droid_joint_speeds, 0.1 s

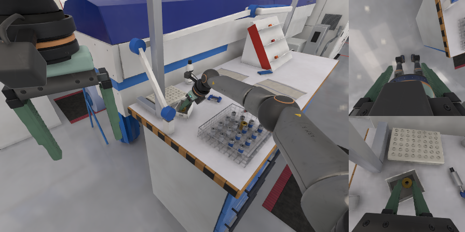R joints 82 40 -85 40 -83 52 -19, 691 -395 33, 54 14 -83, 26 -97 0, 26. L joints 128 11 -89 86 127 -100 80, 348 -5 297, 0 0 -100, 0 -100 0, 80. Torso joints 359. Camera 117 -40 492, 70 -37 -61, -46 -89 0

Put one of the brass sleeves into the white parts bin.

[0.00, 0.00, 0.00, 0.00, 0.00, 0.00, 0.00, 0.48, 0.00, 0.00, 0.00, 0.00, 0.00, 0.00, 0.00, 0.00, 0.000]
